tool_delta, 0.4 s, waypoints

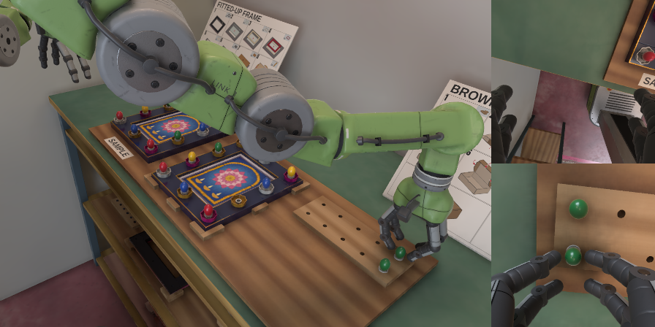R 333 536 537, 1 100 0, -72 1 69, 24, tips 19 -20 146, 18 20 146, -18 20 147, -18 -20 147. L -475 415 1041, 0 100 0, 80 0 -60, 126, tips 18 74 147, 18 -74 147, -18 -74 147, -18 74 147. Base. Camera 584, 3 56 83, 100 -5 0

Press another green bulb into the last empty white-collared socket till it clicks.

R500500500500500500490t500506500i500495500m500493500r500507500 L500500500 B500500500
